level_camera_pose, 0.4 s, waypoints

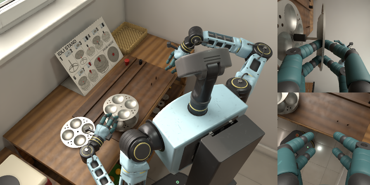R 164 885 959, -43 90 4, 17 4 99, 36, tips 19 -26 131, 19 26 131, -19 26 131, -19 -26 131. L -126 991 714, 44 -2 90, -7 -100 2, 0, tips 18 4 129, 19 -8 130, -19 -11 130, -19 2 129. Base. Camera 1127, 0 75 66, 100 0 0
R541721490457590504517504599036t500500500i500500500m500500500r500500500 L468748428544498590493400502000t500500500i500500500m500500500r500500500 B500500500

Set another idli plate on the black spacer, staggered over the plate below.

R541721490457590503516504599037t500499500i500501500 L468751428544498590493400501000t500481488i500531479m500530481r500471477
